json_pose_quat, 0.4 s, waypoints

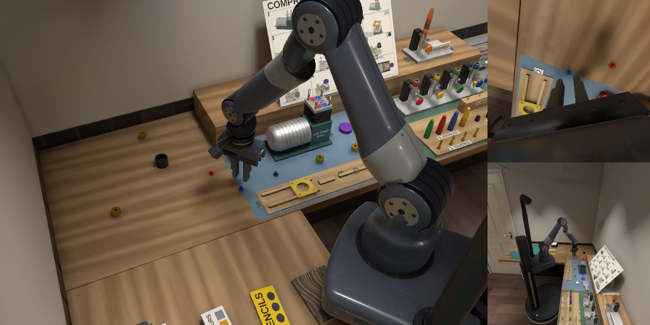R 474 -82 60, -1 0 -100, 100 -1 -1, 20. Base. Camera 79 685 964, 32 -63 -71, -89 -46 1
{"arm": {"position": [0.474, -0.082, 0.060], "rotation": [0.002, -0.711, -0.703, 0.002], "gripper": 0.020}, "base": [0.000, 0.000, 0.000]}

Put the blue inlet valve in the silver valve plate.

{"arm": {"position": [0.474, -0.080, 0.016], "rotation": [-0.002, -0.708, -0.706, -0.001]}}
